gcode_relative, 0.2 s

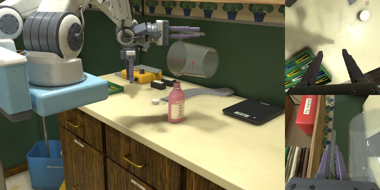R 823 -137 1249, 81 -58 -1, 1 2 -100, 9. L 839 260 994, 0 0 -100, -43 -90 0, 53. Camera -27 -849 1399, 61 72 -33, 76 -65 -1

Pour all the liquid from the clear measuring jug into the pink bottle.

T1 G91 G1 X2.1 Y-31.3 Z-16.4 A11.9 B0.7 C0.1 S0.0
